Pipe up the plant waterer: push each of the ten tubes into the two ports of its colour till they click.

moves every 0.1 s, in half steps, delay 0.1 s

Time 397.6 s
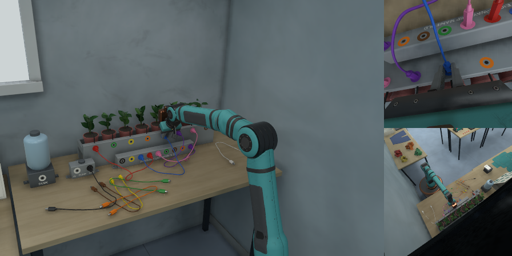C524 R474700674471581550413500450016

R492498514503500502500
R501498498500500500500
R502498497498500499500
hold
R501498498
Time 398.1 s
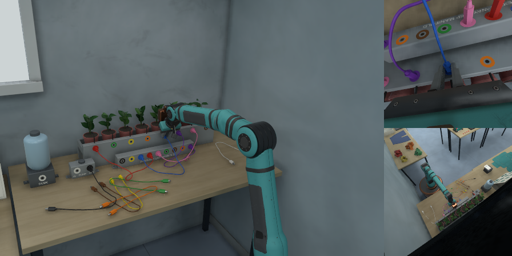C524 R473700675471582550413500450016

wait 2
R501498498500500500540
R501498498500500500540
R501498498500500500540
R501496498500500500540
R501496498500500500540
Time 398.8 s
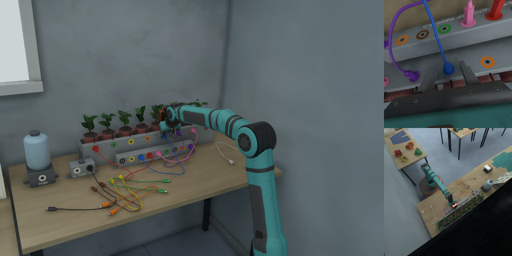C524 R473700675472582550413500450064

R501496498500500500525
hold
hold
R503490495
R508478486
R511456465501498503500
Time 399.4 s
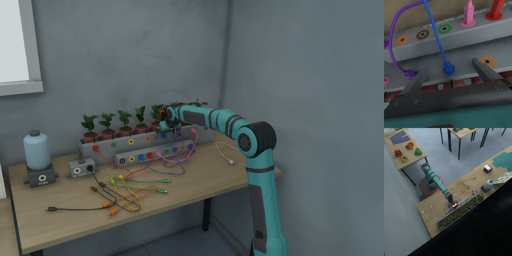C524 R474700675472582550413500450110

R514432436501494503500
R507418400502488501500
R493416369500480500500
R480426348500474500500
R469434337500470500500
